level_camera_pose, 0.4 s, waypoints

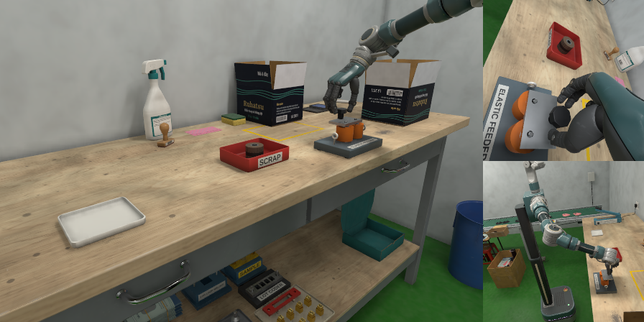R 309 196 987, -1 100 0, -95 -1 -32, 43, tips 16 18 124, 24 76 125, 6 76 125, -10 40 66, -21 39 59. Base. Camera 317, -1 35 94, 100 2 0
R577549497499600500405499468043t500500500i500500500m500500500r500500500l500500500 B500500500

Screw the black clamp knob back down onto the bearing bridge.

R577549497500600500465500406033t499507500i500493500m500493500r500500499
